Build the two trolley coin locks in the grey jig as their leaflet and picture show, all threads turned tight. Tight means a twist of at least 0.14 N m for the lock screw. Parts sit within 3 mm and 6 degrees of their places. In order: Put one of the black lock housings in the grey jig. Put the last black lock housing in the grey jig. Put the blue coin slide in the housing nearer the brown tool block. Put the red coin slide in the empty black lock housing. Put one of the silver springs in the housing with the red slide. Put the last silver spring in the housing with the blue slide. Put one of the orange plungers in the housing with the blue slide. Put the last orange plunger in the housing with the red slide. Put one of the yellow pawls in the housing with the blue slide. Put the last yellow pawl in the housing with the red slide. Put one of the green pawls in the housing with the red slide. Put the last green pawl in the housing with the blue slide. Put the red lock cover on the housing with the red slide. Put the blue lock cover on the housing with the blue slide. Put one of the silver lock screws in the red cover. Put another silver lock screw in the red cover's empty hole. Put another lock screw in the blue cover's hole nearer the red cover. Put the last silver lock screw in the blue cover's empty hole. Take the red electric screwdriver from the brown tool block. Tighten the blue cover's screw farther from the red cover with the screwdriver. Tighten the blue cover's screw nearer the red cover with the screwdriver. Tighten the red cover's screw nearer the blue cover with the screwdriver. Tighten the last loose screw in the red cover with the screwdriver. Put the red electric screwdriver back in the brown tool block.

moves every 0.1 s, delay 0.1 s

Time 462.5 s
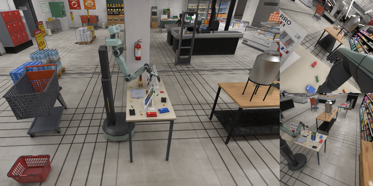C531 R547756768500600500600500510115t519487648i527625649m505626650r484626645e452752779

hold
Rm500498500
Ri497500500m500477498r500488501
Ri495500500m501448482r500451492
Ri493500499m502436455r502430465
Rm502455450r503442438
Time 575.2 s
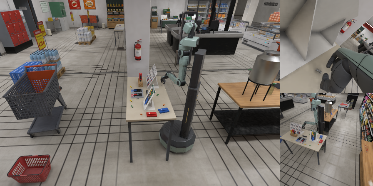C531 R589806839500600500464500593011t522535629i523578630m508552590r487549579e635745732

R491513496499502500500
R495514498
R499512499
R500509500
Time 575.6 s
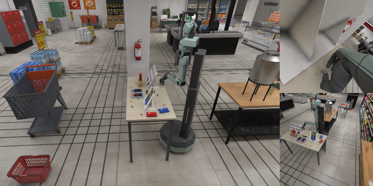C531 R586811837501600499466501594011t522535629i523578630m508552590r487549579e635745732

R500506500
R500503500
hold
hold
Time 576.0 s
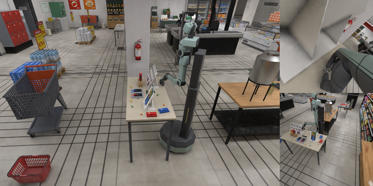C531 R586814837500600500466501594011t522535629i523578630m508552590r487549579e635745733

Rt500502500i500499500
Rt500505500i500495500
hold
Ri500495500
Ri500495500
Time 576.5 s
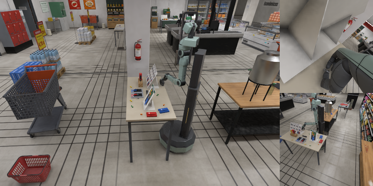C531 R586814837500600500466500594004t522539629i524573630m508552590r487549579e635745733

Rt500501500
Rt500502500i500495500
Rt500503500i500495500
Rt500504500
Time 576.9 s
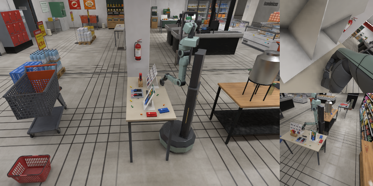C531 R586814837500600500466500594001t522540629i524568631m508552590r487549579e635745733

Rt500501499i500499499
Rt501503498i501498498m500500497r500500497
Rm500499496
Rt501505498i501496499r500500496
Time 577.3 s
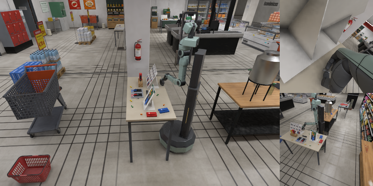C531 R586814837500600500466501594000t522541629i525567630m508552588r487549578e635745733

Rm500500496r500500497
Rm500500496r500500497
Rm500500496r500500497
Rm500500496r500501497
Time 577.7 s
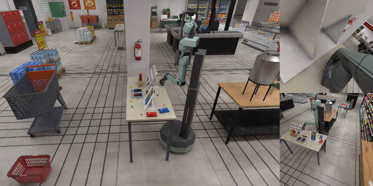C531 R586814837500600500466500594000t522542629i525567631m508551582r487549573e635745733

hold
Rm500501498r500501498
hold
Rm500502498r500501498
R500499500
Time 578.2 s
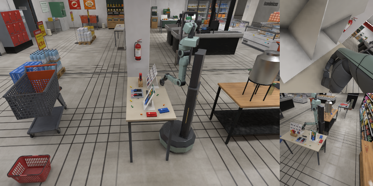C531 R586814837500600500466500594000t522542629i525567631m508552579r487550570e635745733

R500497500
R499495499
R496492496501502500500
R492490491501505500500
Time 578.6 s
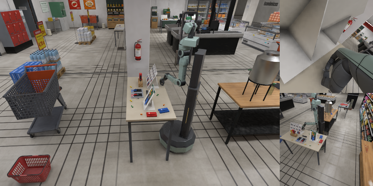C531 R585811836500600500467500594000t522542629i525567631m508554578r487551569e636745732

R487487484500508499500
R484485478499510498500
R482486470499511498500
R480488464498512499500
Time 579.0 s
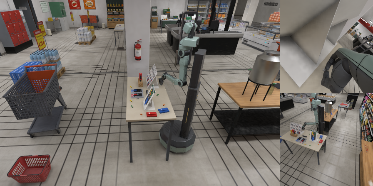C531 R580806828502600500479500598000t522542629i525567631m508554578r487551569e638745730

R478494462499510498500
R475500464500507497500
R473504465500505497500
R471505465500504497500
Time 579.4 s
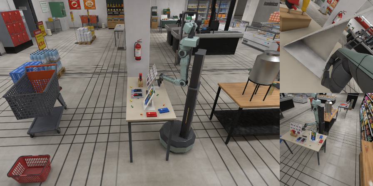C531 R570804812505600500493500600000t522542629i525567631m508554578r487551569e643745731

R470505465500504497500
R466504465500504498500
R461503466500504499500
R455500472500504500500
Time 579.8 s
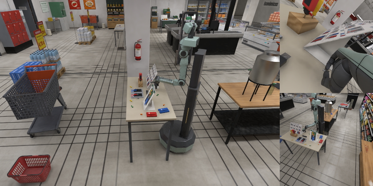C531 R556805797509600503500497600000t522542629i525567631m508554578r487551569e638745737

R450497478500503502500
R448496485499502503500
R447496491499502503500
R447496495499501503500
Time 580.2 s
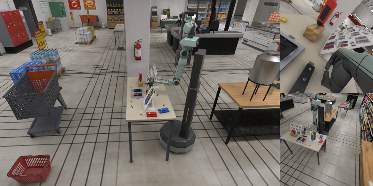C531 R534804788506600504505496600000t522542629i525567631m508554578r487551569e621745741

R447497498498500503500
R448497500498499503500
R451497501499499503500
R455498501
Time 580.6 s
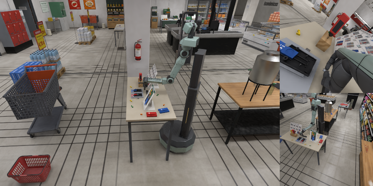C531 R508803787502600502505498600000t522542629i525567631m508554578r487551569e595738744

R460498500499499502500t501503499i500496497
R465499499
R470500499499498501500
R475501499499498501500
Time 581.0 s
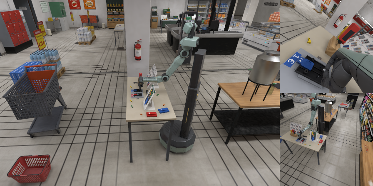C531 R493803787501600501504499600000t523542629i525567631m508554578r487551569e582732745

R481502498499498501500
R490505498
R497508500
R500506500
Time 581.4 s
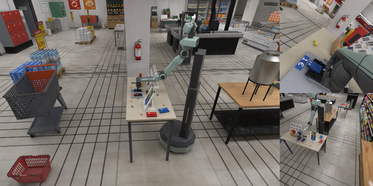C531 R487805786500600500502500600000t523542629i525567630m508554578r487551569e573726746

hold
hold
hold
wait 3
R500502502
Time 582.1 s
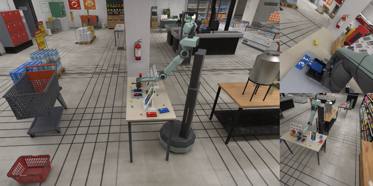C531 R487806786500600500502500600000t523542629i525567630m508554578r487551569e573726746

R499503503500501500500
R499503502
R500503501
R500503500
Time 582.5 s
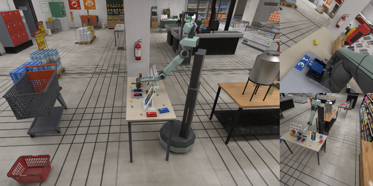C531 R486807787500600500503500600000t523542629i525567630m508554578r487551569e572725746

R499502500
R499502499
R499501500
R499501500
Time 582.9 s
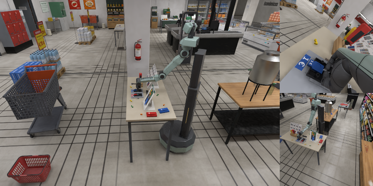C531 R486808787500600500503500600000t523542629i525567630m508554578r487551569e571725746

hold
hold
Rt500502499i501497498
Rt500501500i500499500
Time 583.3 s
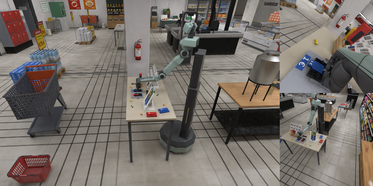C531 R486808787500600500503500600000t523542629i525567630m508554578r487551569e571725747

Rt500499500i500501500
hold
Rt500499500i500501500
Rt500499500i499502500
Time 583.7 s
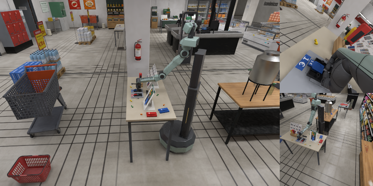C531 R486808787500600500503500600001t523541629i525568630m508554578r487551569e571725746

Rt500496500i499504500
Rt500493500i499509500m500499503r500499503
Rt500492500i499507500m500499507r500499506
Rt500494501m500499509r500498508
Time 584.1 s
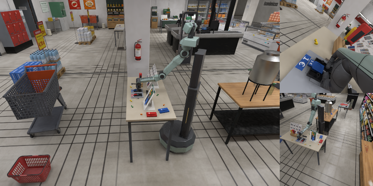C531 R486808787500600500503500600008t523536628i524574630m508553579r487550571e571725746

Rt500499501i500500501m500500507r500499506
R500498500t500503500m500500505r500499504
R500496500t500504500
R500495500r500500502
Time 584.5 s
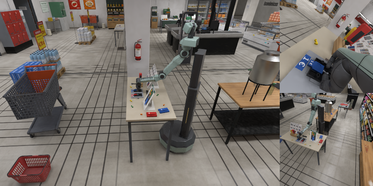C531 R486807787500600500503500600010t522535629i524576631m508552589r487548579e571725746

R500493500
R501490500
R501488500
R502488499
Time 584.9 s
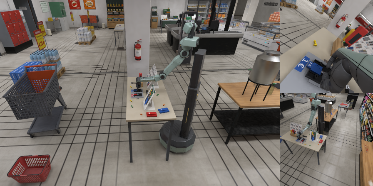C531 R486803787500600500503500600008t523536629i524576631m508552589r487549580e573726746

R505489498
R512489496
R519491494
R525495492
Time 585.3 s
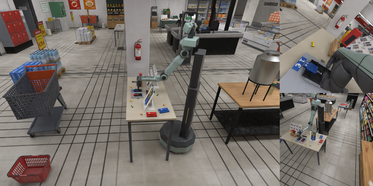C531 R491798785500600500503500600008t523536629i524576631m508552589r487549580e580731745

R527498492
R524500493
R520500493
R517500494
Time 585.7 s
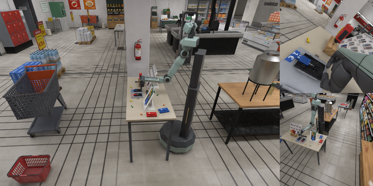C531 R502798782499600500503500600008t523536629i524576631m508552589r487549580e591737743

R514501496
R510501497
R506500498
hold
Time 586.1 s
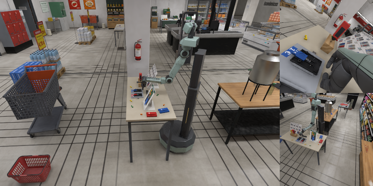C531 R506798780500600500503500600008t523536629i524576631m508552589r487549580e596739742

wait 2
R500500500
Ri500501500
Rt500497504i499505506
Rt500483516i497520517
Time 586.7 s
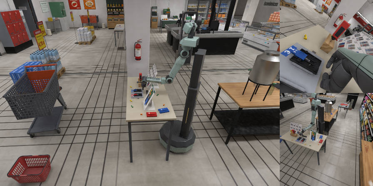C531 R506798780500600500503500600008t523537629i524576631m508552589r487549580e596739742

Rt499467520i496537518
Rt499461513i498537509
Rt498470503i500526499
Rt498483498i500512498
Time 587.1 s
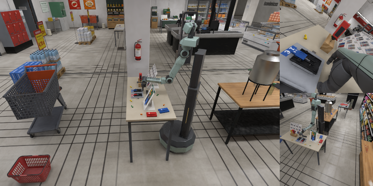C531 R506798780500600500503500600059t522505649i519613650m508552589r487549580e596739742

Rt498492498
hold
hold
R501493499500498500500t500507502i500498501
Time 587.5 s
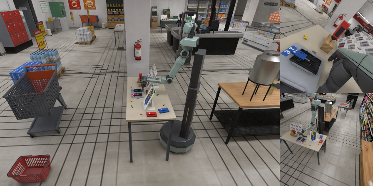C531 R506798780500600500503500600082t519488647i520625648m508552589r487549580e596739742

R502484498500497500500t500511502i500495502
R504477495500495500500t500513501i500492501
R508473491500493500500t500511500i500490501
R515470483500492500500t500509500i500491500
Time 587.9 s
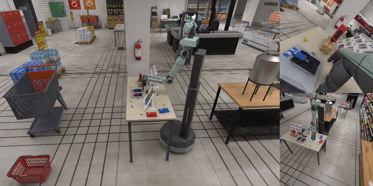C531 R508790779500600500496500600065t520500649i520616651m508552589r487549580e600740741

R522470476500491500500t500509500
R528475469500490499500t500510500i500494499
R532481464500489499500t500511500i500492500
R534487461500489499500t500510500i500490500
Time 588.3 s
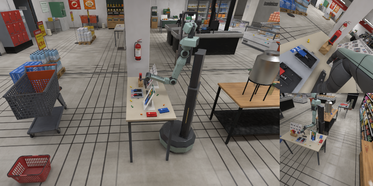C531 R516779769499600500484500599051t520510649i520608650m508552589r487549580e609743739

R535492460499489499500t500509500i500490500
R535496460499489499500t500508500i500490500
R536498460499489499500t500508500i500490500
R536499460499489499500t500509500i500489500
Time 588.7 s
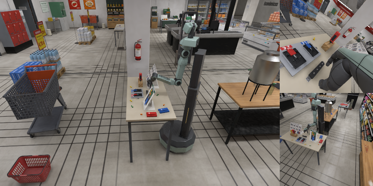C531 R533774750499600501466499594031t519523649i520594650m508552589r487549580e630745739

R536500460499489499500t500510500i500489500
R535501460499489499500t500505500i501489500
R535502461499489499500t500504500i500494500
R534503462499489499500t500501499i500497499
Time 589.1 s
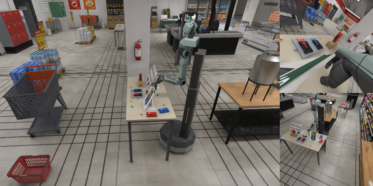C531 R547774735499600501452499588016t519532649i520582650m508552589r487549580e640745743

R532504463499490499500i500498500
R532506464498490498500t500501500i500498500
R531509465498490498500t501505499i501495499m500500499r500500498
R530513466499490499500t500506499i501493498m500500496r500500496
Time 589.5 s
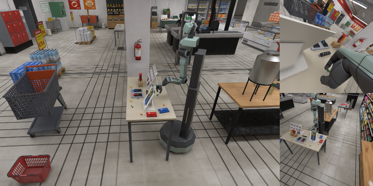C531 R564776716499600501438499578012t520534649i520578650m508552589r487549580e645744753

R529517467499490499500t500499500i500501500m499500501r500500501
R527521470499491498500t499498501r500500502
R522524475499492498500i499504501
R516527481499492499500
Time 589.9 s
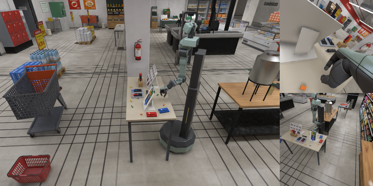C531 R575782704499600501428499570010t520535648i521576650m508552589r487549579e643743757

R511527487499493499500
R507525493499495499500
R504522497499496499500
R502517499499497499500
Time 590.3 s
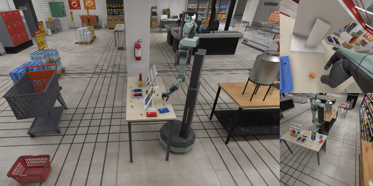C531 R580795698499600501421499561011t519535649i521577650m508552590r487549580e642743761

R501512499
R500508499499499500500
hold
hold
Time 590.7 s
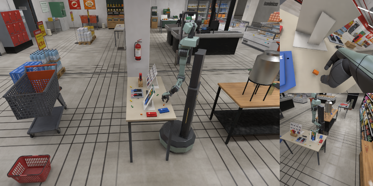C531 R580799697500600500420500560011t519535649i521577650m508552590r487549580e642743761

hold
hold
hold
R496500496
R493502493
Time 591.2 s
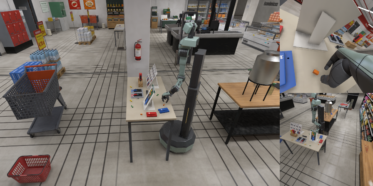C531 R580799697500600500420500559011t519535649i521577650m508552590r487549580e642743761

R493509493
R496515495
R498516498
R500513500
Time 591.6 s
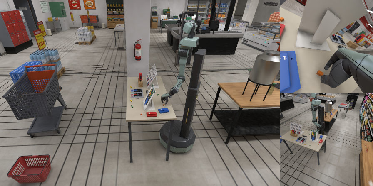C531 R578804695500600500420500559011t519535649i521577650m508552590r487549580e641743758

R500509500
R500506500
R500503500
hold
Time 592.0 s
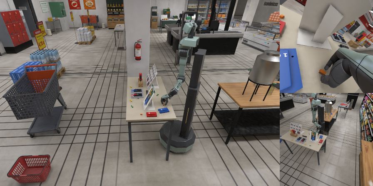C531 R578808695500600500420500559011t519535649i521577650m508552590r487549580e641743758

hold
Rt500505500i500497500
Rt500506500i500496500
Rt500506500i500495500
Rt500505500i500495500
